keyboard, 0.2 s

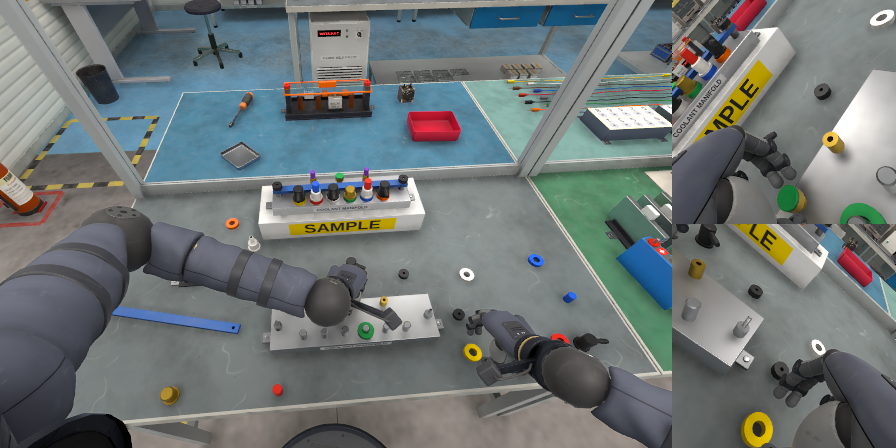R 294 643 204, 0 100 0, -8 0 100, 43, tips 15 18 124, 24 76 126, 6 76 126, -10 40 66, -22 39 59. L 37 642 299, 0 100 0, -34 0 -94, 31, tips 15 -23 125, 24 -69 125, 6 -70 125, -10 -40 66, -22 -40 59. Base. Camera 694, 0 78 63, 100 0 0

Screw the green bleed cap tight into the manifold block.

L> a1 x9 thumb 0 -5 0 index 0 5 0 middle 0 5 0
